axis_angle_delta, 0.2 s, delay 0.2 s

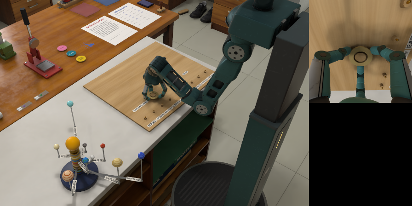R 443 52 26, 0 0 -100, -83 55 0, 51, tips 0 -33 152, 30 17 152, -30 17 152. Base. Camera -352 1035 1167, 45 -57 -69, -77 -64 2

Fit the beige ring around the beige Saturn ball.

position: 0.1 0.2 2.3; gripper: 3.6; thumb: 0.0 0.7 -0.2; index: -0.9 -0.5 -0.3; middle: 0.9 -0.5 -0.3
base: 0.0 0.0 0.0
